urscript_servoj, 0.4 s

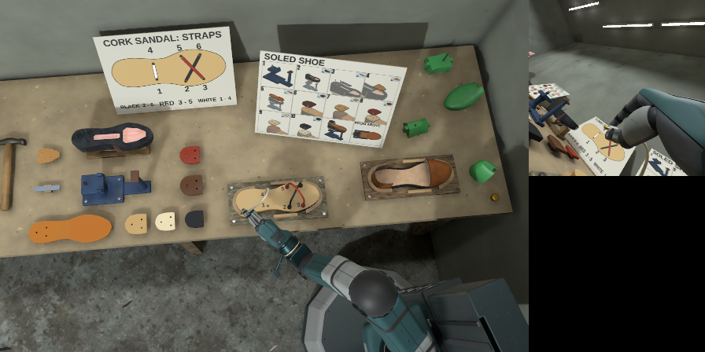R joints 63 33 131 -88 -5, 338 -514 121, 37 -84 -38, 24 -31 92, 0, tips 15 36 124, 16 57 125, 7 46 63. Torso joints 481. Base. Camera 394 -233 1482, -10 -26 -96, -93 35 0
servoj([1.0957, 0.5712, 2.2898, -1.5386, -0.0871])
rq_move(254)
set_thumb([0.015, 0.036, 0.124])
set_index([0.016, 0.057, 0.125])
set_middle([0.007, 0.046, 0.063])
set_torso([0.481])
set_base([0.000, 0.000, 0.0000])

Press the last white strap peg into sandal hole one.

servoj([1.0817, 0.5436, 2.3730, -1.4900, -0.3727])
rq_move(255)
set_thumb([0.021, 0.067, 0.110])
set_index([0.022, 0.027, 0.110])
set_middle([0.007, 0.046, 0.062])
set_base([0.000, 0.000, -0.0003])
